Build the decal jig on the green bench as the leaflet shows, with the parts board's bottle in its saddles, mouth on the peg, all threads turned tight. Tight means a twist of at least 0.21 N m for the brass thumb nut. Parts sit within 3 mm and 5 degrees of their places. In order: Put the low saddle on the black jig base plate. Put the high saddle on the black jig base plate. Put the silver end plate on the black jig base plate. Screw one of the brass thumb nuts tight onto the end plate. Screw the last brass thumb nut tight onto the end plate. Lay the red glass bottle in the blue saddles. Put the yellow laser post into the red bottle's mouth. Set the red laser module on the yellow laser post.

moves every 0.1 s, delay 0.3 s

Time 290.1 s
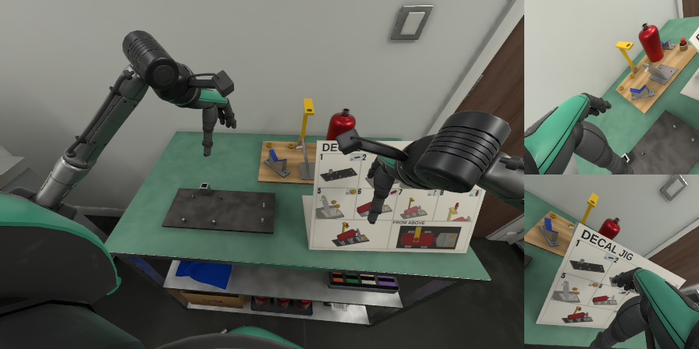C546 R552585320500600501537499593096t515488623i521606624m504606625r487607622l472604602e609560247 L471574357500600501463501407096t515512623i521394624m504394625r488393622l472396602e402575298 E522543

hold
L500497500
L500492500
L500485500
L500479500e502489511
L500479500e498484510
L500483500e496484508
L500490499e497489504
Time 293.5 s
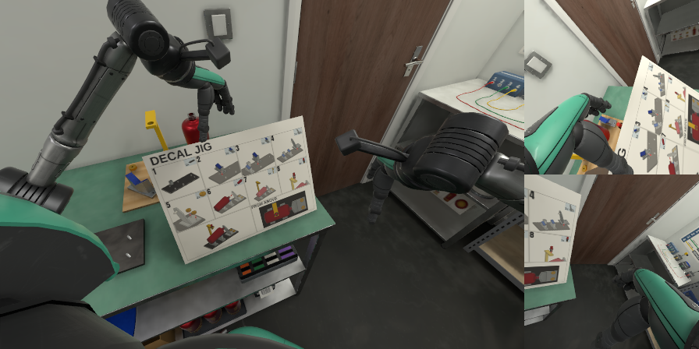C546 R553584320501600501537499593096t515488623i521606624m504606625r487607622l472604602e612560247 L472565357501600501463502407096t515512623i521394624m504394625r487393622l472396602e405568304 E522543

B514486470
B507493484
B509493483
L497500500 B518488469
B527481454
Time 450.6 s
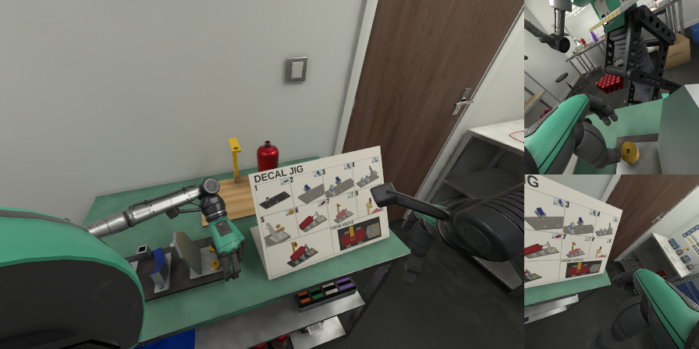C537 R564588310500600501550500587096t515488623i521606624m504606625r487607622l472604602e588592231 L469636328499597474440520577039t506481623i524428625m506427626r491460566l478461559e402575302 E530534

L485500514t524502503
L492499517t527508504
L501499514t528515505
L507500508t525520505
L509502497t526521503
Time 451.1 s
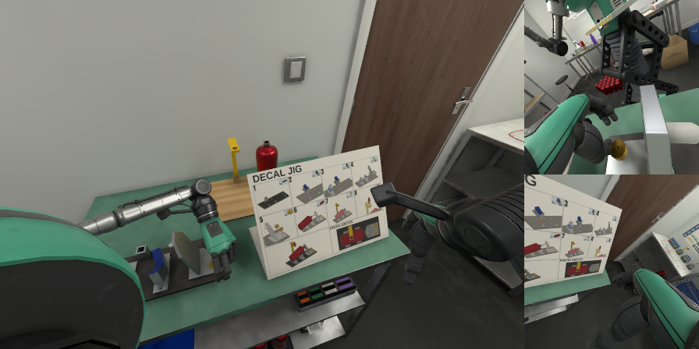C537 R564588310500600501550500587096t515488623i521606624m504606625r487607622l472604602e587592232 L463636331500596473441522578020t501462619i524428625m506427626r491460566l478461559e402575303 E530534

L509503488t521520501
L502504480t518517501e490496495
L493505477t516513500e485491493
L483506480t515507500
L475507486t519504500
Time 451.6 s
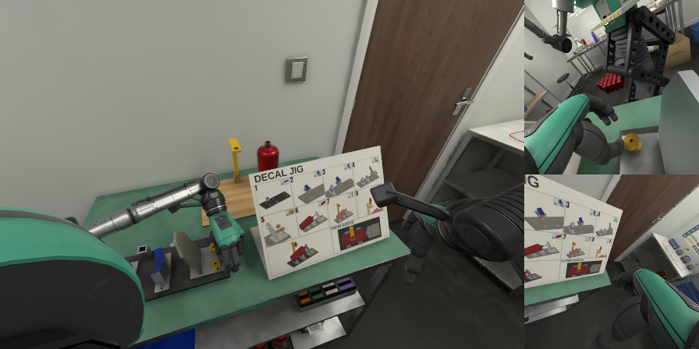C537 R564588310500600501550500587096t515488623i521606624m504606625r487607622l472604602e588592232 L470635332500597475440520577039t519481624i524428625m506427626r491460566l478461559e405577304 E530534

L472507496t523504500
L473507504t528505501
L480507511t533508502
L487506515t534513503
L496505512t533518503
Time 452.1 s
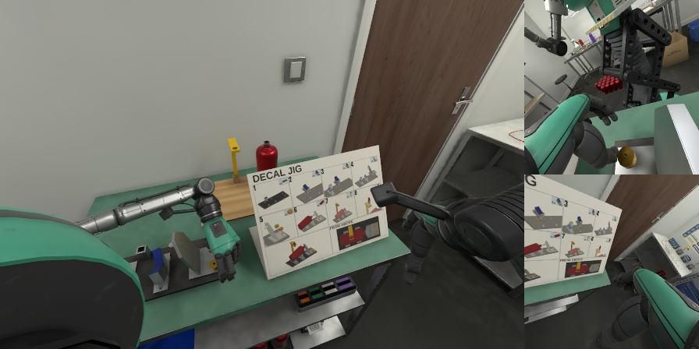C537 R563588310499600501550500587096t515488623i521606624m504606625r487607622l472604602e587592232 L465635328501597476442520579034t501476622i524428625m506427626r491460566l478461559e399573303 E530534

L503505506t530521502
L510507494t522513499
L514503488t504502500
L509499482t487493501
L502499480t482485501
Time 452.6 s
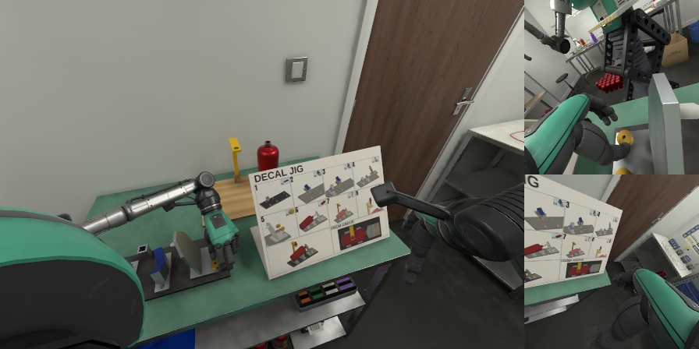C537 R564588310500600501550499587096t515488623i521606624m504606625r487607622l472604602e589592232 L467636334499597474440520577046t533488624i524428625m506427626r491460566l478461559e406577305 E530534

L493500482t483477501
L488500488t484472500
L484500498t485472498
L483500509t488482497
L488500519t492491498
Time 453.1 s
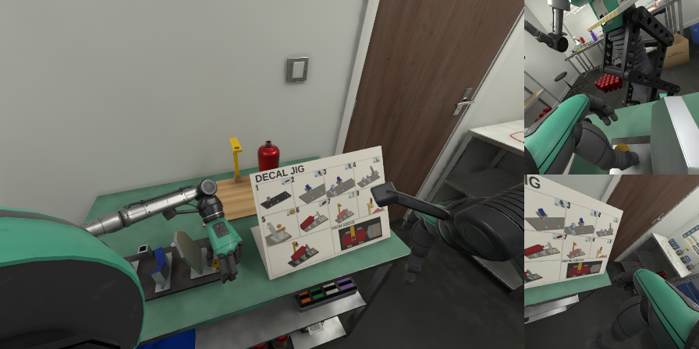C537 R564588310500600501550499587096t515488623i521606624m504606625r487607622l472604602e589592232 L466636327498597474439520577049t526491625i524428625m506427626r491460566l478461559e401574302 E530534

L495500525501499500500t494499499
L500500520506496500500t493508501
L502501512510493500500t488515503
L503503505513492500500t485518503
L503504501513491501500t488516502
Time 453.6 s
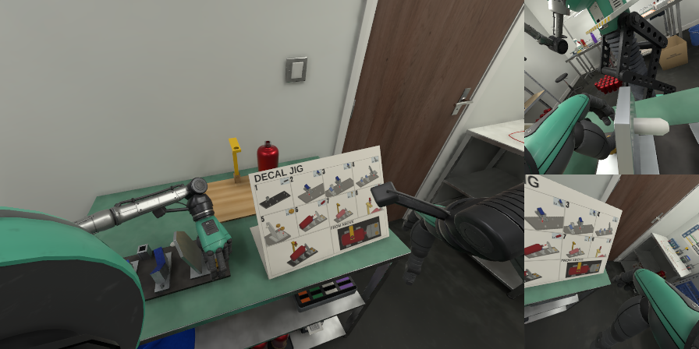C537 R564588310500600501550499587096t515488623i521606624m504606625r487607622l472604602e589592232 L460636333499597474438520576017t521459620i524428625m506427626r491460566l478461559e401573303 E530534

L501503500513491501500t497509501
L500501499512492500500t505503501
L500500499508495500500t507499501
Lt506498500
Lt503499500
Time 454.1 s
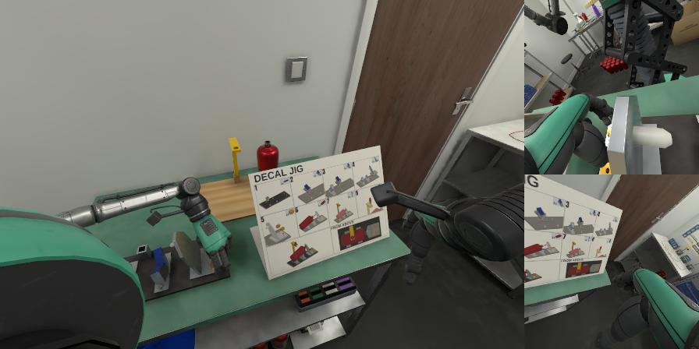C537 R564588310500600501550500587096t515488623i521606624m504606625r487607622l472604602e588592232 L461638335500600495427503569039t508481624i524428625m506427626r491460566l478461559e392562299 E530534

hold
Lt500498500i499503500m500504500
Lt500495500i499505500m500506500
Li500505500m500506500
Lt500496500i500505500m500506500
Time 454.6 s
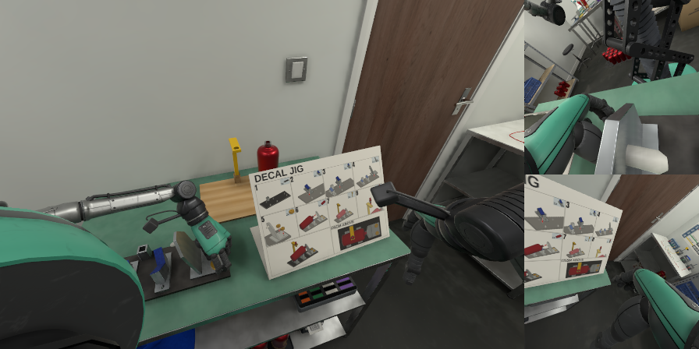C537 R564588310500600501550500587096t515488623i521606624m504606625r487607622l472604602e588592232 L461638335500600500425500567037t515479624i524428625m506427626r491460566l478461559e391560299 E530534

Lt500496500i500501500m500501499
Lt500496500m500500499
Lt500496500i500499500
Lt500496500
Lt500496499i500504499m500503499
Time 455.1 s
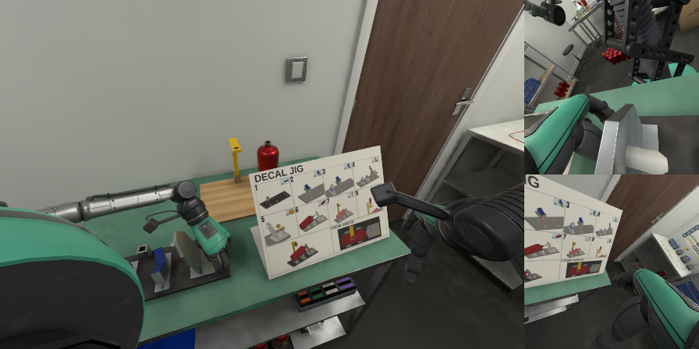C537 R564588310500600501550499587096t515488623i521606624m504606625r487607622l472604602e588592232 L461638335500600500425500567025t515473624i524433626m506433626r491460566l478461559e391560299 E530534

Lt501486495i499510497m500508497r499499498l501500498
Lt503477491i498514496m500513495r500500497
Lt503474490i498514496m499514495r500500497l501500497
L500499500500502500500i498514496r500500497
L500499500501512500500r500500497l501500498
L500499500501523500500r500500497l500500498
L501499500500529500500r500500497l500500498
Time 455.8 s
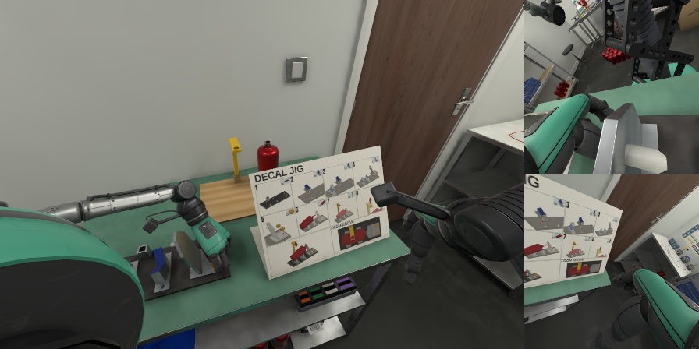C537 R564588310500600501550499587096t515488623i521606624m504606625r487607622l472604602e588592232 L461638335500600500426500567020t515469624i524434625m506434625r490460563l479461557e391561299 E530534

L501499500499531500500
L501499500500531500500r500499497l500499498
L501499500500531501500
L501499500500531501500
L501499500500529500500t501475490r499499499l500499499
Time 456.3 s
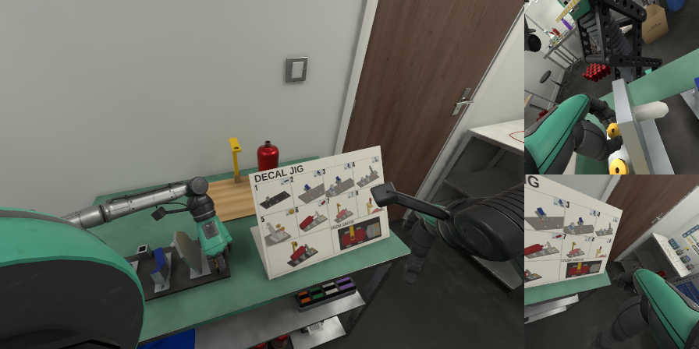C537 R564588310500600501550499587096t515488623i521606624m504606625r487607622l472604602e588592232 L461638335501600500460500592019t516469624i524435625m505435625r490460559l479460554e399571303 E530534

L500499500500518500500
L500499500500507500500
Lr500498499l500499499
hold
Lt500481493i498510497m501509496r500499500
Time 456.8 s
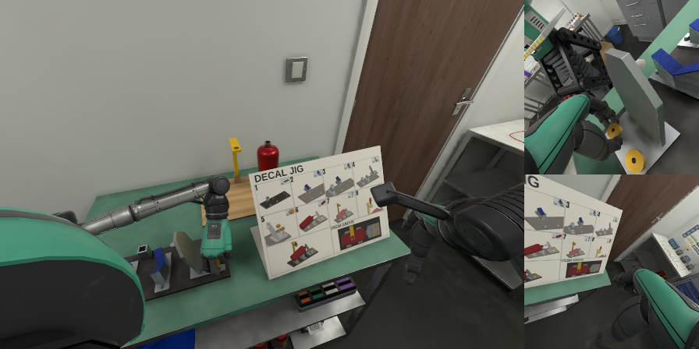C537 R564588310500600501550499587096t515488623i521606624m504606625r487607622l472604602e588592232 L461638335500600500503500600019t516468624i524434625m505435625r490458557l478459552e406575306 E530534

Lt500493498i499504499m500503499r500501500l500501500
L500498500500497500500t500501500i500499500m500499500l500501501
L500498500500484500500t500501500i500499500r500501500
L500499500500469500500t500501500i500499500m500499500
L499499499500461500500t500502500i500498500m500498500e477482488
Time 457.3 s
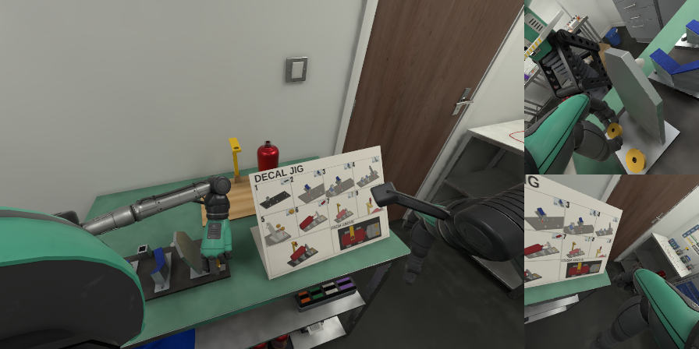C537 R564588310500600501550499587096t515488623i521606624m504606625r487607622l472604602e588592232 L461638335500600500501500600022t516470624i524433625m505434625r490458556l478459551e406575306 E530534

L499500500500459500500t500506500i500495500m500495500r500500502l501500501
L500500500500458500500t500507500r500500504l501502503
L500500500500461500500t499505500i500498500m501498500r500501503l501501503
L499500499500475500500r500501506l501502503
L498500499500490499500l501502503
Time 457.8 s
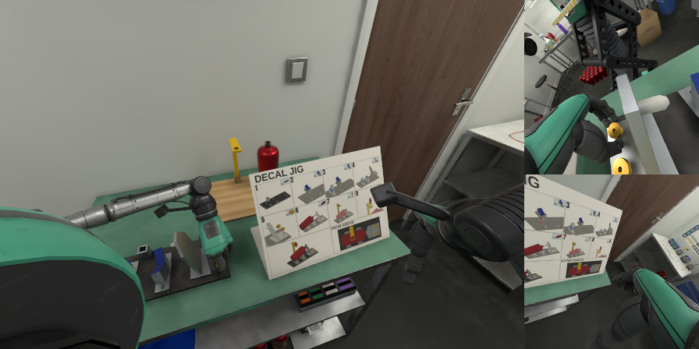C537 R564588310500600501550499587096t515488623i521606624m504606625r487607622l472604602e588592232 L461638335500600500442500581033t516476624i524428625m505428625r490458558l478459553e395567301 E530534

L499501499r500500504
Lr500500502l500500502
Lr500500502
hold
Lt500498500i500503500m500503500l500499502
